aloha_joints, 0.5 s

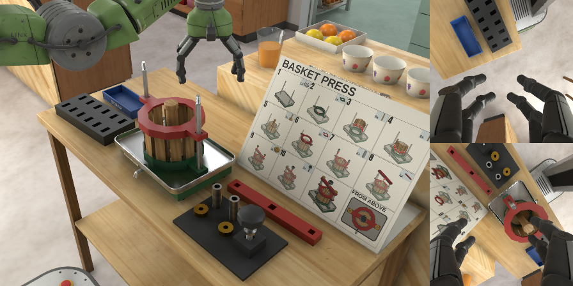R joints 3 -24 88 50 118 151 -28, 474 -216 288, 0 1 -100, -80 61 0, 110, tips 19 -67 147, 18 59 147, -18 58 147, -18 -58 147. L joints 31 -31 90 56 65 -154 11, 396 387 289, 0 0 -100, -92 39 0, 53, tips 18 34 147, 18 -34 147, -18 -18 147, -18 19 147. Torso joints 819. Base. Camera -104 -880 728, 54 61 -58, 75 -67 1
[0.542, -0.549, 1.579, 0.973, 1.130, -2.679, 0.190, 0.42, 0.018, 0.034, 0.147, 0.018, -0.034, 0.147, -0.018, -0.018, 0.147, -0.018, 0.019, 0.147, 0.054, -0.420, 1.529, 0.880, 2.062, 2.630, -0.489, 0.87, 0.019, -0.067, 0.147, 0.018, 0.059, 0.147, -0.018, 0.058, 0.147, -0.018, -0.058, 0.147, 0.819, 0.000, 0.000, 0.000]

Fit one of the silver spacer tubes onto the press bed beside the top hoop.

[0.541, -0.549, 1.580, 0.973, 1.130, -2.680, 0.191, 0.42, 0.018, 0.034, 0.147, 0.018, -0.035, 0.147, -0.018, -0.018, 0.147, -0.018, 0.018, 0.147, 0.052, -0.416, 1.533, 0.873, 2.057, 2.630, -0.495, 0.56, 0.019, -0.048, 0.147, 0.018, 0.036, 0.147, -0.018, 0.035, 0.147, -0.018, -0.035, 0.147, 0.819, 0.000, 0.000, 0.000]
